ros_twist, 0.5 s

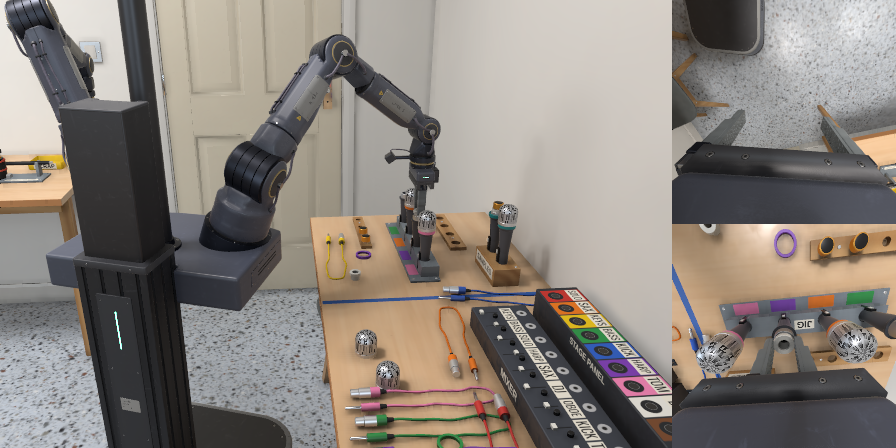R 422 -529 149, 0 0 -100, 94 33 0, 29. L 337 427 287, 0 0 -100, 0 100 0, 110. Base. Camera -1109 -692 734, 89 23 -38, 25 -97 0

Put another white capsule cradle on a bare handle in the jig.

right_twist: {linear: {x: 0.002, y: 0.001, z: -0.009}, angular: {x: 0.00, y: 0.00, z: 0.00}}
right_gripper: {position: 0.044}
left_twist: {linear: {x: 0.000, y: 0.000, z: 0.000}, angular: {x: 0.00, y: 0.00, z: 0.00}}
left_gripper: {position: 0.110}
cmd_vel: {linear: {x: 0.000, y: 0.000}, angular: {z: 0.000}}
